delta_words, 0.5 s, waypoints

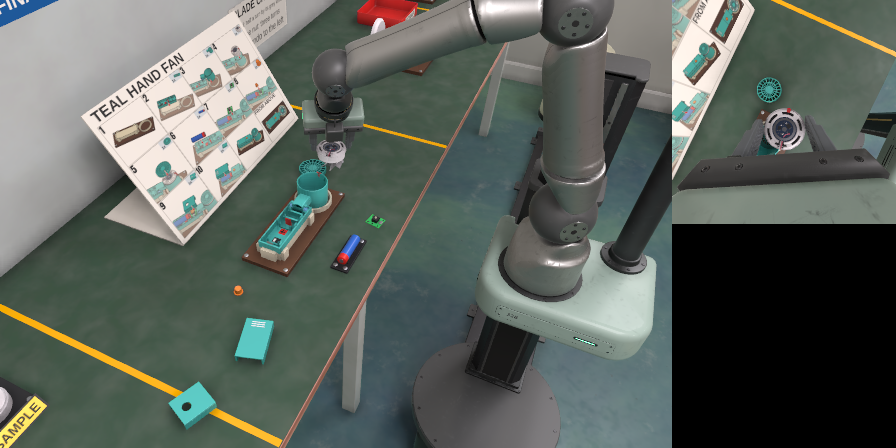R -8 640 909, -4 91 41, 99 0 10, 59. Base. Camera 775, 0 69 72, 100 0 0

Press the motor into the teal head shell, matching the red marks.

R left 39 down 12 near 33 cw 12 close 3 B500500500
